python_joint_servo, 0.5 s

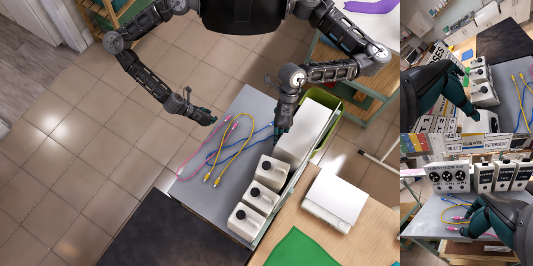R joints 35 62 -72 114 99 -35 -9, 339 -106 123, -44 40 -80, 68 73 -1, 15, tips 15 26 124, 15 67 125, 6 44 74, -10 40 66. L joints 78 51 -67 122 57 -88 61, 514 151 406, 2 0 -100, -100 8 -2, 72, tips 15 12 123, 16 -106 124, 6 -43 75, -10 -40 66. Torso joints 526. Base. Camera 1067 -32 1638, -38 -8 -92, -8 100 -5
right.servo_j([0.613, 1.080, -1.264, 1.988, 1.722, -0.611, -0.164])
right.gripper.move(0.015)
right.move_thumb(0.015, 0.026, 0.124)
right.move_index(0.015, 0.067, 0.125)
right.move_middle(0.006, 0.044, 0.074)
right.move_ring(-0.010, 0.040, 0.066)
left.servo_j([1.365, 0.886, -1.170, 2.136, 0.993, -1.541, 1.066])
left.gripper.move(0.072)
left.move_thumb(0.015, 0.012, 0.123)
left.move_index(0.016, -0.106, 0.124)
left.move_middle(0.006, -0.043, 0.075)
left.move_ring(-0.010, -0.040, 0.066)
torso.move(0.526)
base.move(0.000, 0.000, 0.000)

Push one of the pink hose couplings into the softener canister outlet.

right.servo_j([0.553, 0.878, -1.304, 1.772, 1.784, -0.616, -0.352])
right.gripper.move(0.014)
right.move_thumb(0.016, 0.026, 0.124)
right.move_index(0.015, 0.068, 0.125)
left.servo_j([1.365, 0.886, -1.169, 2.136, 0.994, -1.541, 1.066])
